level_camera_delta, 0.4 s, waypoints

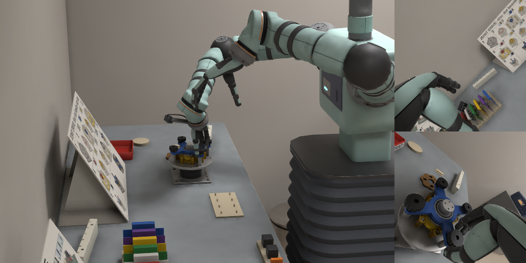R 11 744 1900, 0 100 0, 35 0 94, 32, tips 13 17 104, 18 62 105, 4 62 105. L 47 455 1462, 0 100 0, 99 0 11, 81, tips 13 10 103, 18 -89 104, 3 -90 105. Base. Camera 859, 0 34 94, 100 0 0

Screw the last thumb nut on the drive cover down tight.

R501500500500504500490t500506500i500495500m500495500 L501500501500500500500 B500500500
